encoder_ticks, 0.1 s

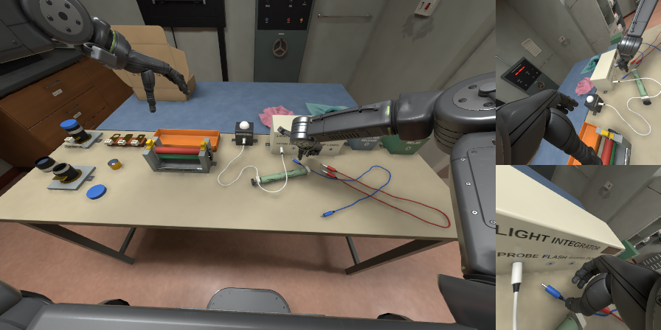R joints 110 25 -134 93 69 -69 122, 596 -196 58, 3 2 -100, 68 -73 1, 23, tips 13 21 105, 20 57 105, 5 57 105, -8 34 56, -18 33 50. L joints -38 123 54 102 120 -53 -1, 526 217 316, 4 -8 -100, -78 61 -8, 81, tips 13 10 103, 18 -89 104, 3 -90 105, -11 -90 102, -24 -88 86. Torso joints 713. Base. Camera 132 4 520, 66 3 -75, 4 -100 0
3295,2335,528,3103,2835,1267,3434,23,13,21,105,20,57,105,5,57,105,-8,34,56,-18,33,50,1612,3451,2664,3204,3410,1450,2037,81,13,10,103,18,-89,104,3,-90,105,-11,-90,102,-24,-88,86,713,0,0,2048

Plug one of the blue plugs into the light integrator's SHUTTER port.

3289,2334,528,3096,2833,1274,3432,23,13,22,104,20,57,105,5,57,105,-8,34,55,-17,33,49,1611,3451,2664,3204,3410,1450,2037,81,13,10,103,18,-89,104,3,-90,105,-11,-90,102,-24,-88,86,713,0,0,2048
